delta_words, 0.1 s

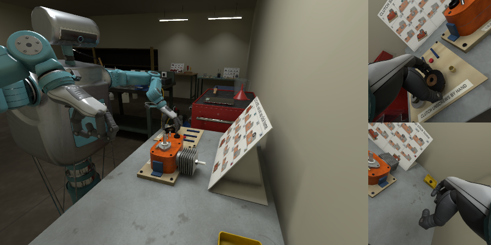R -209 196 357, 0 100 0, 95 0 -30, 27, tips 16 18 106, 16 76 108, 6 43 74. L -70 393 884, 0 100 0, -95 0 30, 64, tips 15 -7 125, 24 -86 126, 6 -85 126. Base. Camera 430, 1 37 93, 100 -3 0

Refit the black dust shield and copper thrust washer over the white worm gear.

R right 0 close 1t500500501i500500500m500500499 L up 13 tipaway 0 close 1t500500500i500501500m500500500 B500500500
